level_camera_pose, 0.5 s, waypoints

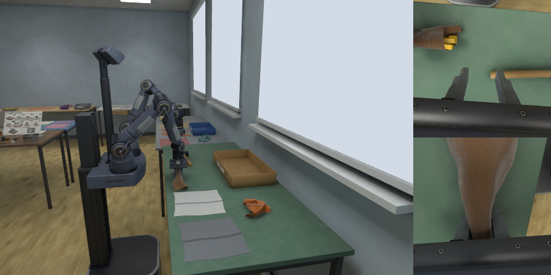R -184 658 1529, -3 99 15, -98 0 -19, 24. L -198 496 1720, 0 100 0, -17 0 98, 41. Base. Camera 688, 0 25 97, 100 0 0
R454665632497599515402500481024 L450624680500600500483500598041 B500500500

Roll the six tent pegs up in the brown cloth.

R454663633497599515402500482016 B500499500
